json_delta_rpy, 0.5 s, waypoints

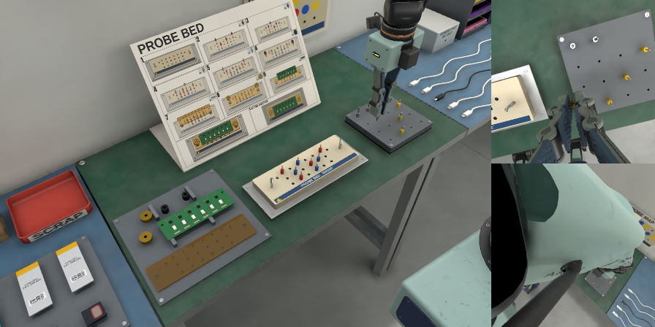R 471 -193 103, 0 0 -100, 6 -100 1, 6. Base. Camera -8 411 690, 61 -32 -72, -51 -86 -5

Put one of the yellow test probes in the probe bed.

{"arm": {"position": {"x": -7.0, "y": 200.4, "z": 5.8}, "rotation": {"roll": 0.1, "pitch": 0.4, "yaw": 0.1}, "grip": 0.00}, "base": {"forward": -0.1, "left": 0.0, "turn_left": 0.0}}
